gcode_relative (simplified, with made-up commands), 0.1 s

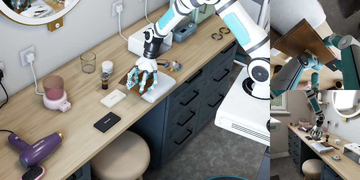R 594 -9 100, 6 30 -95, 18 94 31, 62, tips 0 10 132, 38 -14 148, 31 43 147, -31 43 147, -38 -14 148. Camera -88 1338 1349, 36 -67 -65, -87 -49 3

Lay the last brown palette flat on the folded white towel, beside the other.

G91 G1 X-7.8 Y-20.8 Z-1.6 A0.0 B0.0 C0.0 S61.6
